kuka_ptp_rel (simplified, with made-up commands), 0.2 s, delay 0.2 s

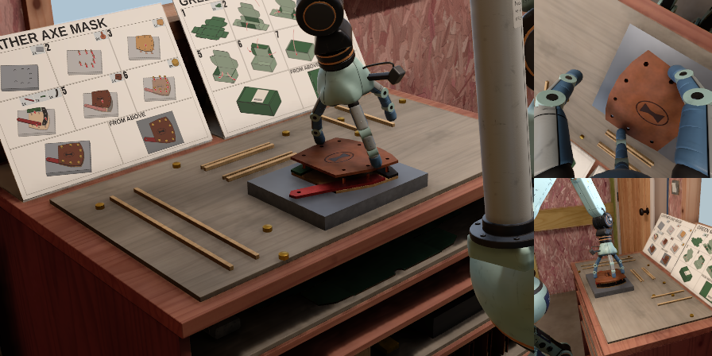R joints -10 22 125 -39 34 -44, 360 -17 90, -1 -34 -94, 3 94 -34, 134, tips 0 -71 149, 69 35 147, -68 35 147. Torso joints 260. Base. Camera -636 973 630, 72 -57 -40, -63 -77 -4

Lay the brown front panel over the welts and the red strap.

PTP_REL {A1 0.03, A2 0.48, A3 -0.04, A4 -0.40, A5 -0.34, A6 0.46}
GRIP(119.3)
